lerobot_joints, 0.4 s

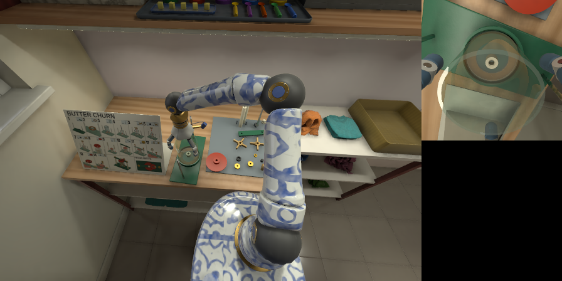R joints 4 47 64 101 -48 63 -90, 417 301 125, 1 0 -100, -97 23 0, 119, tips 0 -68 147, 59 33 147, -58 33 147. Torso joints 523. Base. Camera 13 156 737, 58 4 -81, 7 -100 0
{"j1.pos": 4.1, "j2.pos": 47.5, "j3.pos": 64.4, "j4.pos": 101.3, "j5.pos": -48.2, "j6.pos": 63.5, "j7.pos": -89.6, "grip.pos": 84, "thumb_x.pos": 0.0, "thumb_y.pos": -68.0, "thumb_z.pos": 147.0, "index_x.pos": 58.8, "index_y.pos": 32.9, "index_z.pos": 146.7, "middle_x.pos": -58.2, "middle_y.pos": 32.7, "middle_z.pos": 146.8, "t1.pos": 522.6, "forward.pos": 0.0, "left.pos": 0.0, "turn_left.pos": 0.0}

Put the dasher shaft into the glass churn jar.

{"j1.pos": 4.3, "j2.pos": 47.0, "j3.pos": 64.8, "j4.pos": 101.0, "j5.pos": -47.7, "j6.pos": 64.0, "j7.pos": -89.9, "grip.pos": 85, "thumb_x.pos": 0.0, "thumb_y.pos": -69.3, "thumb_z.pos": 146.9, "index_x.pos": 59.6, "index_y.pos": 33.7, "index_z.pos": 146.6, "middle_x.pos": -60.0, "middle_y.pos": 33.8, "middle_z.pos": 146.6, "t1.pos": 522.7, "forward.pos": 0.0, "left.pos": 0.0, "turn_left.pos": 0.0}
